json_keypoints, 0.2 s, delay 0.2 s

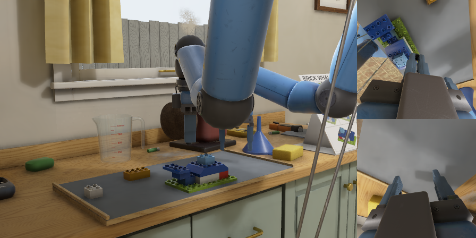R 524 -201 63, 0 0 -100, 71 70 0, 70. L 496 -2 120, 4 -1 -100, 81 -59 4, 8. Base. Camera -271 624 303, 79 -60 -14, -61 -79 -2
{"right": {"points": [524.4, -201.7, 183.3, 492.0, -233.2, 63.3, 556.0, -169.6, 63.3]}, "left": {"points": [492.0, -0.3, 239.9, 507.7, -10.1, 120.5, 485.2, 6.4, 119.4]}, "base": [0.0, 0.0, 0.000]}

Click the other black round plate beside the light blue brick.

{"right": {"points": [524.2, -201.6, 183.4, 491.9, -233.0, 63.4, 555.9, -169.4, 63.4]}, "left": {"points": [415.4, -36.8, 220.7, 426.0, -45.9, 101.1, 411.5, -31.7, 100.4]}, "base": [0.1, -0.1, 0.000]}
